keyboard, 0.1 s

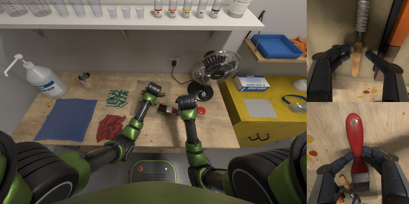R 179 711 368, 0 100 0, -25 0 -97, 17, tips 0 -17 145, 12 17 147, -12 17 146. L 7 754 481, 0 100 0, 8 0 100, 32, tips 0 25 145, 12 -24 147, -12 -24 146. Base. Head 0 58. Camera 1677, 0 85 53, 100 0 0

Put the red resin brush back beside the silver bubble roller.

R> x15 L> f1 x1 thumb 0 0 1
